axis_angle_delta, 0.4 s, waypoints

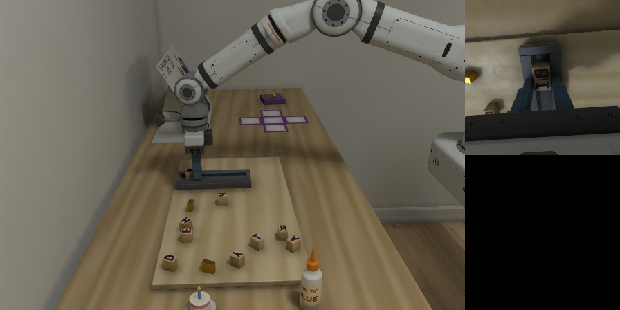R 749 -131 55, -1 0 -100, 3 -100 0, 29. Base. Camera 644 884 543, 1 -92 -40, -100 0 -2

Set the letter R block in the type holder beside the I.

position: 0.0 0.0 0.7; rotation: 1.00 -0.06 0.00 0.1; gripper: 3.8
base: 0.0 0.0 0.0
